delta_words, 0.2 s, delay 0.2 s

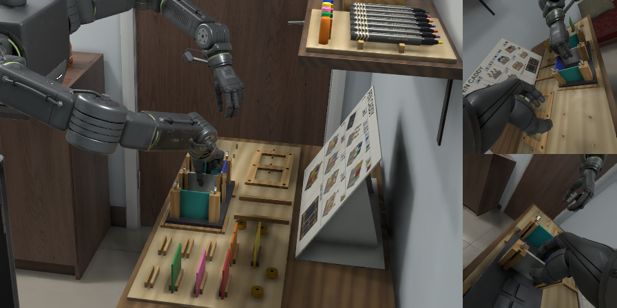R -37 788 1463, 1 100 6, 25 -7 97, 13, tips 13 26 104, 20 50 105, 6 52 105, -9 35 49, -18 34 44. L 11 707 1692, 0 100 0, -52 0 85, 32, tips 13 -17 104, 20 -61 105, 5 -62 106, -9 -34 55, -18 -32 50. Base. Camera 868, 2 44 90, 100 -4 0

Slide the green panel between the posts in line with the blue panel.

R up 14 open 3t500500500i500503500m500502500r500499506l501499505 L right 0t500500500i500501500m500500500r500500499l500500500 B500500500
